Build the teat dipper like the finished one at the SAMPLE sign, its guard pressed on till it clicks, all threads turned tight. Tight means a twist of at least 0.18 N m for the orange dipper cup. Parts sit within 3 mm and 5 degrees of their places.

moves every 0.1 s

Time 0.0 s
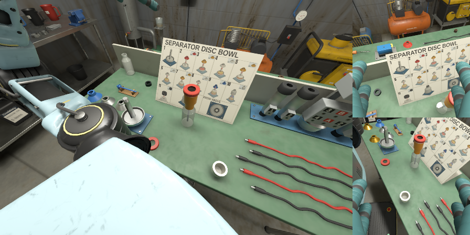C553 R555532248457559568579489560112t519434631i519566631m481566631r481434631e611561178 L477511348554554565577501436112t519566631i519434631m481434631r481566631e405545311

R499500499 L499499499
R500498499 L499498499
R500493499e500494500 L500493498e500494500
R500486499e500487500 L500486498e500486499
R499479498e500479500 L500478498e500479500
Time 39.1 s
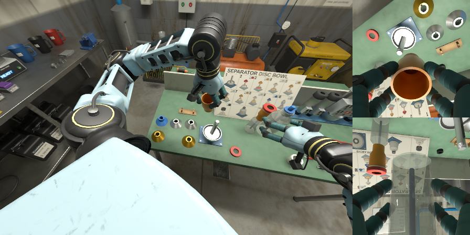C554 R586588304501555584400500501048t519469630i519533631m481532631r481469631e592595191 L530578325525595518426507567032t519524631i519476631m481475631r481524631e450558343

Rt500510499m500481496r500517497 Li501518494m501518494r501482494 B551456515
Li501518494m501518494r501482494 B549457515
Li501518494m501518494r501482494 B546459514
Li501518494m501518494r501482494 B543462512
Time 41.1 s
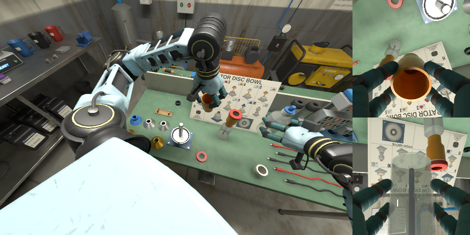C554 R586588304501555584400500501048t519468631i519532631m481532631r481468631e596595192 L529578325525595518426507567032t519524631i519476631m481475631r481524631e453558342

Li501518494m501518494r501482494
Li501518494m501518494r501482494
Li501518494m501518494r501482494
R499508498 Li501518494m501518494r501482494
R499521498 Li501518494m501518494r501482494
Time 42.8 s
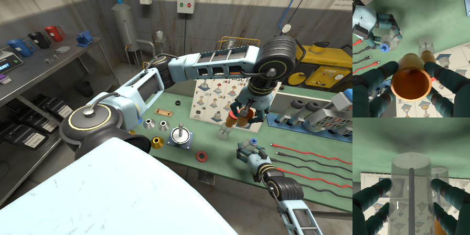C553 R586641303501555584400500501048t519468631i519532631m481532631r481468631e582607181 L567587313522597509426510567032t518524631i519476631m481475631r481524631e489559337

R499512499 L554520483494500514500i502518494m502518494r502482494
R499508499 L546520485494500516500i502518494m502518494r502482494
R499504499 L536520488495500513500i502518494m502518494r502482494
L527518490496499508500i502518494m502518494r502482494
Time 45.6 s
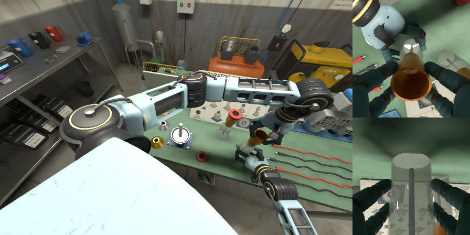C553 R586645303501555584400500501048t519468631i519532631m481532631r481468631e581608181 L586609304501600501425500566032t518524631i519476631m481475631r481524631e512564321

L498510500i501517495m501518495r501482494
L498507500i501517495m501518494r501482494
Li501518495m501518494r501482494
Li501518495m501518494r501482494
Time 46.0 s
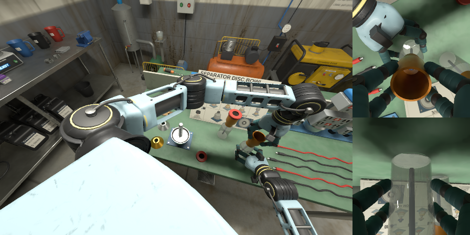C553 R586645303501555584400500501048t519468631i519532631m481532631r481468631e581608181 L586612304501600501425500566032t518524631i519476631m481475631r481524631e511565321

Li501518494m501518494r501482494
Li501518494m501518494r501482494
L499500500i501518494m501518494r501482494
Li501518494m501518494r501482494
L499500500500509500500i501518494m501518494r501482494
L499500499500523500500i501518494m501518494r501482494
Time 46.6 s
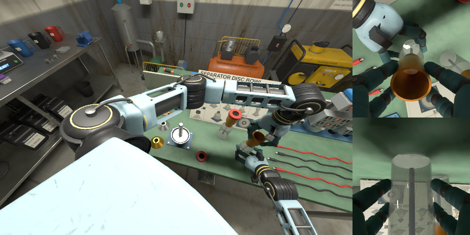C553 R586645303501555584400500501048t519468631i519532631m481532631r481468631e581608181 L586612304501600501428500570032t518524631i519476631m481475631r481524631e511565321

L499500499500540500500i501518494m501518494r501482494
L498500500500554501500i501518494m501518494r501482494
L498500500500563501500i501518494m501518494r501482494
L499500500500567500500i501518494m501518494r501482494
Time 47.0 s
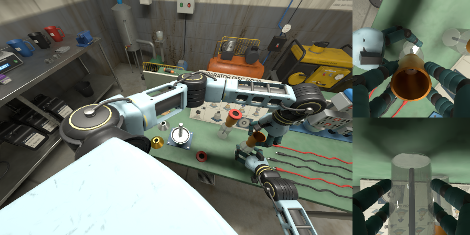C553 R586645303501555584400500501048t519468631i519532631m481532631r481468631e581608181 L586612304500600500483500599032t518524631i519476631m481475631r481524631e511563321

L499500500500569500500i501518494m501518494r501482494
L499500500500569500500
L498500500501570500500
L498500500501570500500
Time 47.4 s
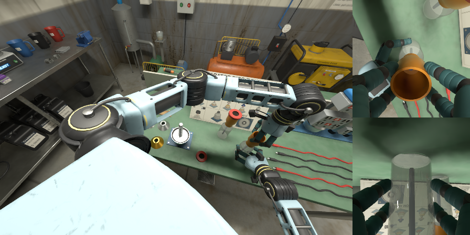C553 R586645303501555584400500501048t519468631i519532631m481532631r481468631e581608181 L586612304501600501560499580032t518524631i519476631m481475631r481524631e511561322

L498500499500570500500
L499500499500569501500
L499500500500569501500
L499500500501569500500
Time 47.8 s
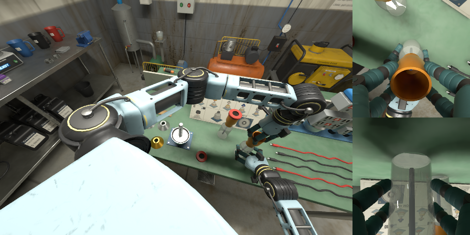C553 R586645303501555584400500501048t519468631i519532631m481532631r481468631e581608181 L586612304500600500599500511032t518524631i519476631m481475631r481524631e511560322

L498500500501570500500
L498500500500570500500
L498500500500570501500
L499500500500569501500
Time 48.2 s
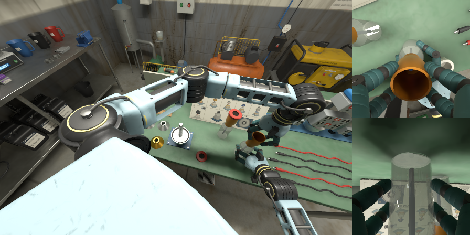C553 R586645303501555584400500501048t519468631i519532631m481532631r481468631e581608181 L586612304500600500576500434032t518524631i519476631m481475631r481524631e511559322

L499500500500569500500
L499500500500570500500
L498500500500570500500
L498500499500570500500
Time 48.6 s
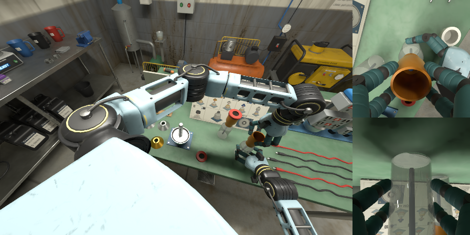C553 R586645303501555584400500501048t519468631i519532631m481532631r481468631e581608181 L586613304500600500504500400032t518524631i519476631m481475631r481524631e511557322

L498500499500569500500
L499500500500569500500
L499500500500570500500
L499500500501570500500
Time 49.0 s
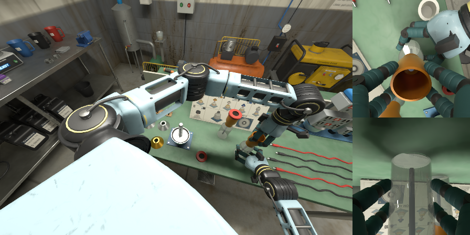C553 R586645303501555584400500501048t519468631i519532631m481532631r481468631e581608181 L586613304501600500429501429032t518524631i519476631m481475631r481524631e511557323

L498500499501570500500
L498500499500569501500
L499500500500556501500
L499500500500535500500
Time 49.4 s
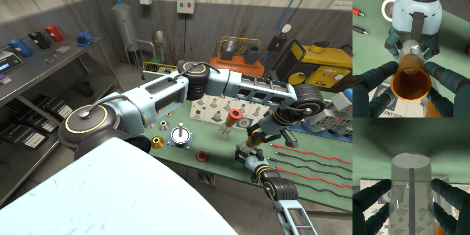C553 R586645303501555584400500501048t519468631i519532631m481532631r481468631e581608181 L586613304500600501400500495032t518524631i519476631m481475631r481524631e511556323

L499500500500516500500
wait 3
Lt500490497i501517495m501517495r501483494
Lt500495499i500508498m500508498r500492498
Lt500501500i500499500m500499500r500501500
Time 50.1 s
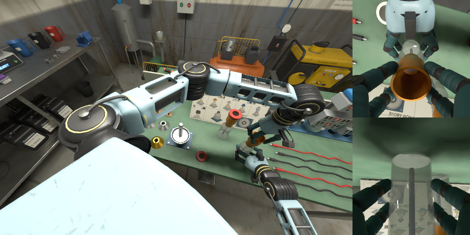C553 R586645303501555584400500501048t519468631i519532631m481532631r481468631e581608181 L586613304500600501400500503032t519524631i519476631m481475631r481524631e511556323

Lt500502500i500498500m500498500r500502500
Lt500504500i500496500m500496500r500504500
Lt500508500i500493500m500493500r500508500
Li500492500m500492500r500508500
Li500495500m500496500r500505500
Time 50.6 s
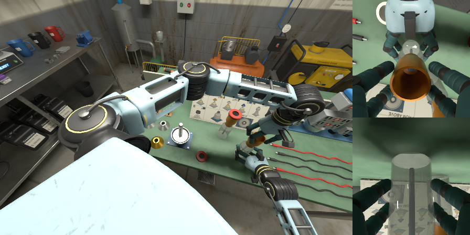C553 R586645303501555584400500501048t519468631i519532631m481532631r481468631e581608181 L586613304500600500400500503046t519531631i519469631m481469631r481531631e511556323

Lt500501500i500498500
L499499500500492500500
L499499500500478500500
L499499500500461499500
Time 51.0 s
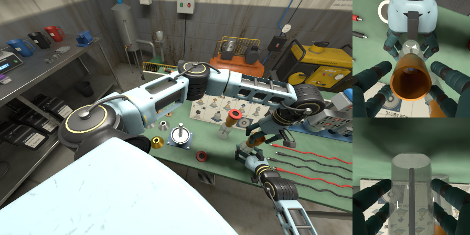C553 R586645303501555584400500501048t519468631i519532631m481532631r481468631e581608181 L586613304500600500400500494050t519533631i519467631m481467631r481533631e512556322

L498500499500446499500
L498500500500437499500
L498500499500433499500
L499499500500431499500e502506498
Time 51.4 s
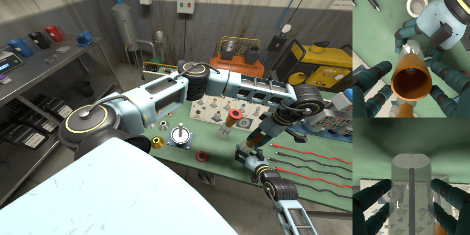C553 R586645303501555584400500501048t519468631i519532631m481532631r481468631e581608181 L586613304500600501420501440049t519532631i519467631m481467631r481533631e511556323

L499499499500431500500
L498500500499430500500
L498500500500430499500
L498500500500430499500
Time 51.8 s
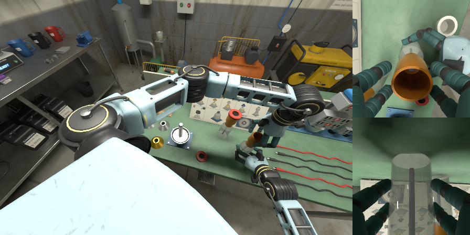C553 R586645303501555584400500501048t519468631i519532631m481532631r481468631e581608181 L586613304500600500499500400049t519532631i519467631m481467631r481533631e511558322

L499499499500431499500
L499499499500431499500
L499499500500431499500
L498500500500430500500
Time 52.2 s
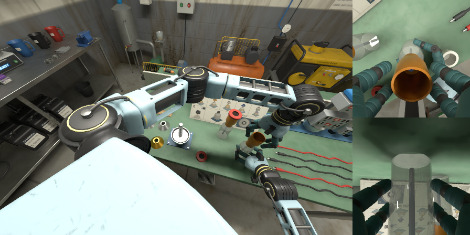C553 R586645303501555584400500501048t519468631i519532631m481532631r481468631e581608181 L586613304501600501572500431049t519532631i519467631m481467631r481533631e511559322

L498500500500430500500
L498500499500430499500
L499499500500431499500
L499499500500431499500
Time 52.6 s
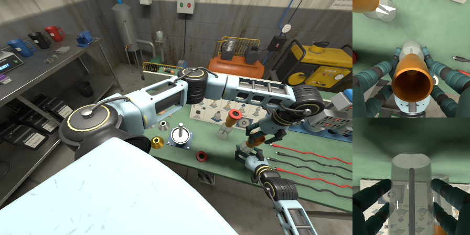C553 R586645303501555584400500501048t519468631i519532631m481532631r481468631e581608181 L586613304500600501600500506049t519532631i519467631m481467631r481533631e511560322

L499499500499431499500
L499500499499430499500
L498500499500430500500
L498499500500430500500
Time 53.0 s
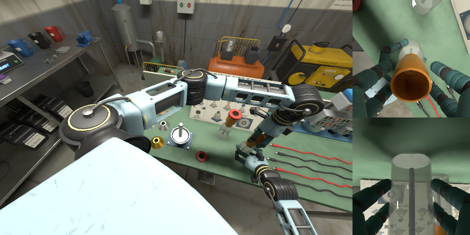C553 R586645303501555584400500501048t519468631i519532631m481532631r481468631e581608181 L586613304501600500564499577049t519532631i519467631m481467631r481533631e511561322

L498499500500431500500
L499499500500431499500
L499500499500431499500e500509497
L499500500499430499500
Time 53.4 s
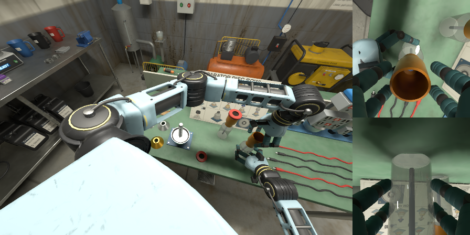C553 R586645303501555584400500501048t519468631i519532631m481532631r481468631e581608181 L586613304501600501487499599049t519532631i519467631m481467631r481533631e511563321

L498500500499431499500
L499499500500441500500
L499499499500456500500
L499499499500474500500
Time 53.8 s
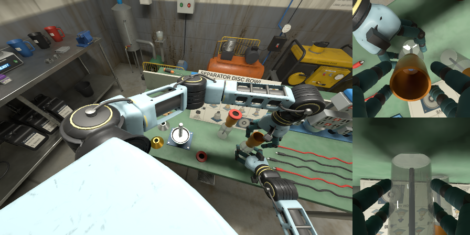C553 R586645303501555584400500501048t519468631i519532631m481532631r481468631e581608181 L586613304500600501426500567049t519532631i519467631m481467631r481533631e511565321

L498500499500487500500
L498500500
hold
hold
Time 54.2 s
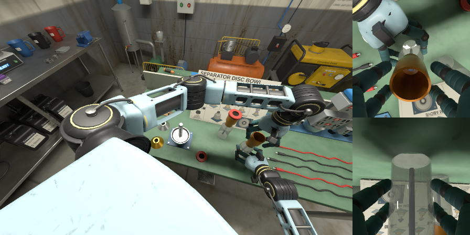C553 R586645303501555584400500501048t519468631i519532631m481532631r481468631e581608181 L586613304500600501418500558049t519532631i519467631m481467631r481533631e511565321

hold
Lt500495500i500505500m500505500r500495500
hold
Lt500495500i500505500m500505500r500495500
Lt500495500i500505500m500505500r500495500
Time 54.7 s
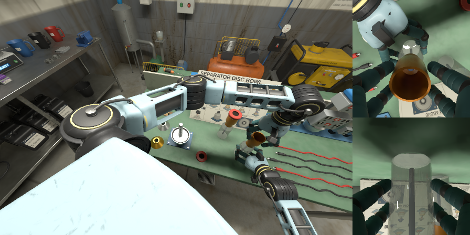C553 R586645303501555584400500501048t519468631i519532631m481532631r481468631e581608181 L586613304500600501419500558041t519528631i519471631m481471631r481529631e511565321

Lt500495500i500505500m500505500r500495500
Lt500495500i500505500m500505500r500495500
Lt500501500i500500499m500500499r500495500
Lt500497500i500506499m500506499r500495499
Lt500492498i500514497m500513497r500489497
Lt500489497i500518495m500518495r500485495
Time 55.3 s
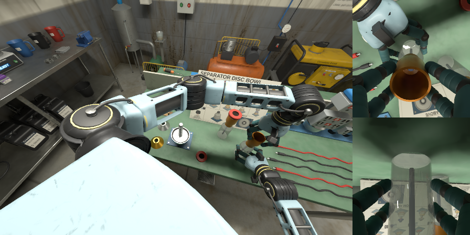C553 R586645303501555584400500501048t519468631i519532631m481532631r481468631e581608181 L586613304500600501419499558035t519525631i519473631m481474631r481525631e511565321

L499499499500503499500t500492497i500514496m500513496r500488496
L499499499500515500500
L498499500500531500500m500512497
L498499500500547500500
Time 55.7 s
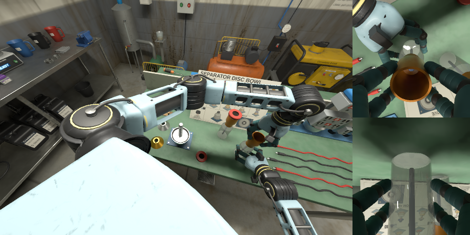C553 R586645303501555584400500501048t519468631i519532631m481532631r481468631e581608181 L586613304500600501428500570033t519524630i519474631m481475631r481524631e511565321

L498499500500559500500t499492498i500514496r500487496
L499499500500566500500t499491498i500516496m500515496r500485496
L499499500500569500500t500490497i500518495m500517495r500483495
Ri501482495m501482495r501518496 L499499500501569500500t500489497i500519494
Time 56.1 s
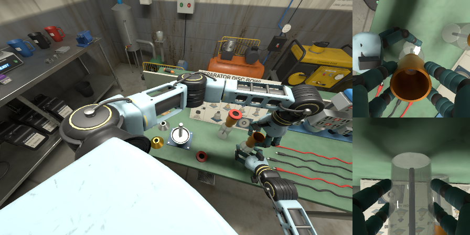C553 R586645303501555584400500501048t519468631i519532631m481532631r481468631e581608181 L586613304501600500493500600033t519524630i519475631m481475631r481524631e511563321

L498499500501569500500
L498499500501570501500r500483494
L498499500500570501500
L499499499500570501500
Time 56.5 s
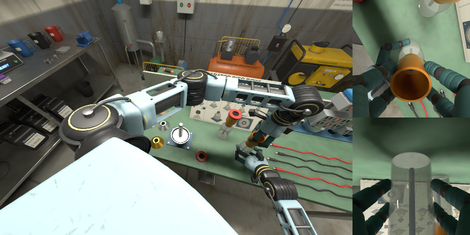C553 R586645303501555584400501501048t519468631i519532630m481532631r481468631e581608181 L586613304500600501568500573033t519524630i519475631m481476631r481524631e511561322

L499499500500569500500
L499499500500569500500
Ri501482496m501483496r501518496 L498499500500569500500
L498499500500570500500
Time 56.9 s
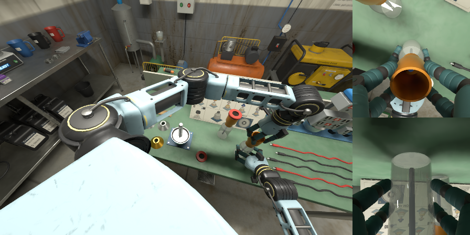C553 R586645303501555584400501501048t519468631i519532630m481532631r481468631e581608181 L586614304500600500600500500033t519524630i519475631m481476631r481524631e511560322

L498499500500570500500
L498499500500570500500
L498499499500570500500
L499499499500569500500
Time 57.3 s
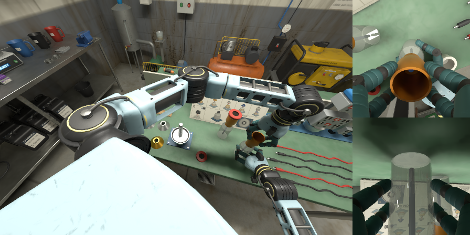C553 R586645303501555584400501501048t519468631i519532630m481532631r481468631e581608181 L586614304500600500568500427033t519524630i519475631m481476631r481524631e511559322

L499499499500569500500
L499499500500569500500
L498499500500570500500
L498499500500570500500
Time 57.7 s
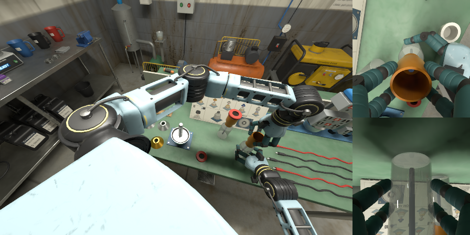C553 R586645303501555584400500501048t519468631i519532630m481532631r481468631e581608181 L586614304500600501493501400033t519524630i519475631m481476631r481524631e511558322

L498499500500570500500
L499499500500570500500
L499499499500570501500
L499499499500569501500
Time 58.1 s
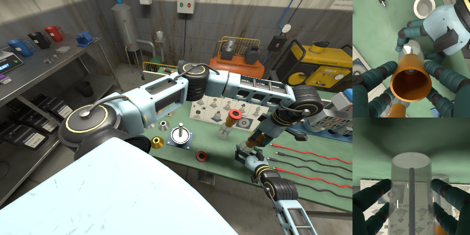C553 R586645303501555584400500501048t519468631i519532630m481532631r481468631e581608181 L586614304501600501422501437033t519524630i519475631m481476631r481524631e511557323

L498499499500566501500
L498499500500552500500
L498499500500535500500
L498499500500519500500
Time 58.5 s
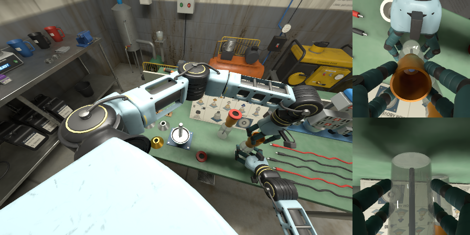C553 R586645303501555584400500501048t519468631i519532630m481532631r481468631e581608181 L586614304501600501400501493033t519524630i519475631m481476631r481524631e511556323

Lt499491498i501516495m501514496r501486496
Lt499493499i501513497m501511497r501488497
Li501513497m501511497r501488497
Li501513497m501511497r501488497
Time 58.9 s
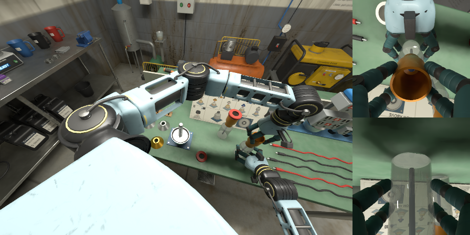C553 R586645303501555584400500501048t519468631i519532630m481532631r481468631e581608181 L586614304500600500400500504034t519524631i519474631m481475631r481525631e511556323

Li501512497m501511497r501489497
Lt500497499i500506499m500505499r500494499
Lt500501500i500499500m500499500r500501500
Lt500503500i500498500m500498500r500502500
Lt500504500i500496500m500496500r500504500
Lt500507500i500494500m500493500r500507500
Lt500507500i500494500m500493500
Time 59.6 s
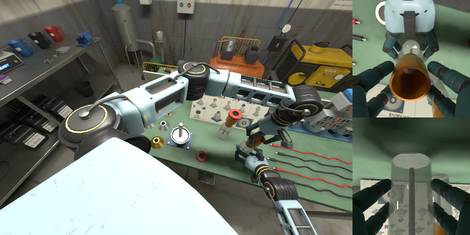C553 R586645303501555584400500501048t519468631i519532630m481532631r481468631e581608181 L586614304500600500400500504045t519530631i519469631m481470631r481529631e511556323

Lt500504500i500496500m500496500
Li500499500
L499499500500491500500
L499499500500478500500
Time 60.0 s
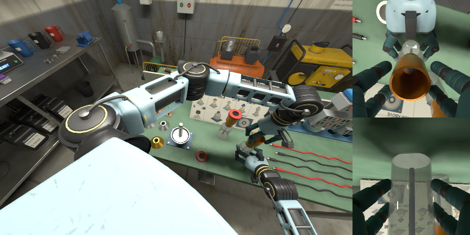C553 R586645303501555584400500501048t519468631i519532630m481532631r481468631e581608181 L586614304500600500400500498050t519533631i519467631m481467631r481532631e511556323

L499499499500461500500
L499500499500446499500
L499500500500437499500
L498500500500432499500
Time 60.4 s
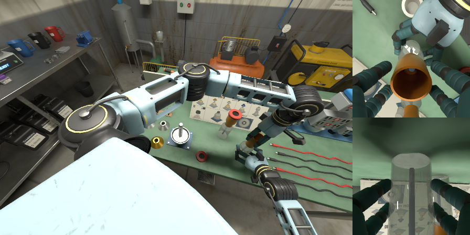C553 R586645303501555584400500501048t519468631i519532630m481532631r481468631e581608181 L586614304500600501414501449049t519533631i519467631m481467631r481532631e511556322

L498499500500431499500e501505499
L498499500500430499500
L499500500500430499500
L499500500499431499500
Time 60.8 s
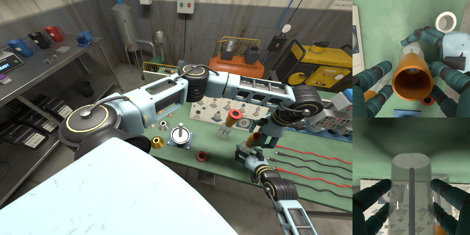C553 R586645303501555584400500501048t519468631i519532630m481532631r481468631e581608181 L586614304500600501489501401049t519533631i519467631m481467631r481532631e511558322

L499499499499431499500
L498499499500431500500
L498499499500441500500
L498500499500458500500
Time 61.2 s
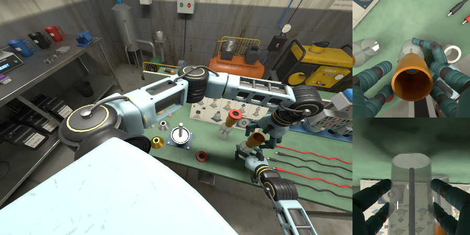C553 R586645303501555584400500501048t519468631i519532630m481532631r481468631e581608181 L586614304500600501560500420049t519533631i519467631m481467631r481532631e511559322

Ri501482496m501483496r501519496 L499500500500476499500
hold
Ri501482496m501483496r501519496
Ri501482496m501483496r501518496
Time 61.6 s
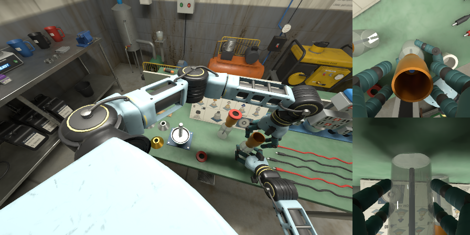C553 R586645303501555584400500501048t519468631i519532630m481532631r481468631e581608181 L586614304501600501571500429049t519533631i519467631m481467631r481532631e511559322

Ri501482496m501483496r501518496
Ri501482496m501483496r501519496
Ri501482496m501483496r501519496 Lt500495500i500505500m500505500r500495500
Ri501482496m501483496r501519496
Ri501482496m501483496r501519496 Lt500495500i500506500m500505500r500495500
Ri501482496m501483496r501519496 Lt500495500i500506500m500505500r500495500
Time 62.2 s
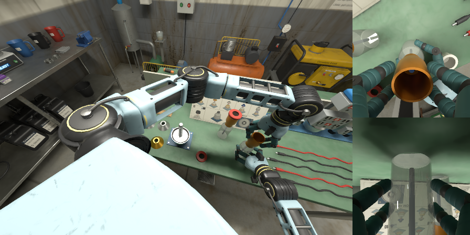C553 R586645303501555584400500501048t519468631i519532630m481532631r481468631e581608181 L586614304501600501571500429041t519528631i519471631m481471631r481529631e511559322

Ri501482496m501483496r501518496 Lt500495500i500506500m500505500r500495500
Ri501482496m501483496r501518496 Lt500495500i500506500m500505500r500495500
Ri501482496m501483496r501518496 Lt500499500i500502500m500501500r500499500
Ri501482496m501483496r501518496 Lt500495499i500509497m500508498r500492498
Ri501482496m501483496r501519496 Lt500491497i500516495m500515496r500485496
Ri501482496m501483496r501519496 Lt500487496i500520493m500519494r500480494
Ri501482496m501483496r501519496 L498499500500503500500
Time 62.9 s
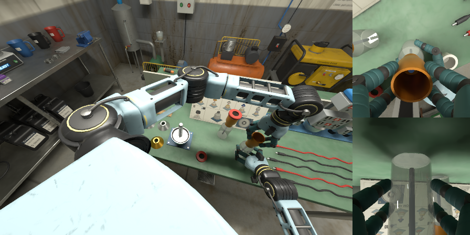C553 R586645303501555584400500501048t519468631i519532630m481532631r481468631e581608181 L586614304501600501571500429032t519524631i519476631m481476631r481525631e511559322

Ri501482496m501483496r501518496 L498499500500515500500t499489497r500481494
Ri501482496m501483496r501518496 L498499500500530500500m500516495
Ri501482496m501483496r501518496 L499499499500547501500i500518494
Ri501482496m501483496r501518496 L499499499501558501500
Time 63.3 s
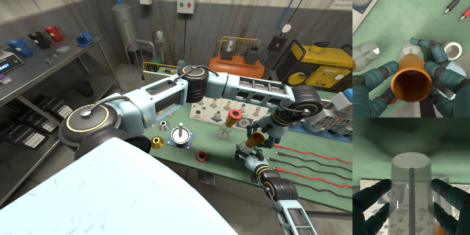C553 R586645303501555584400501501048t519468631i519532630m481532631r481468631e581608181 L586614304500600500539500408032t519524631i519476631m481476631r481525631e511559322

Ri501482496m501483496r501518496 L499499499501561500500
Ri501482496m501483496r501518496 L498499500500558500500
Ri501482496m501483496r501518496 L498499500500550500500
Ri501482496m501483496r501518496 L498499500500541500500
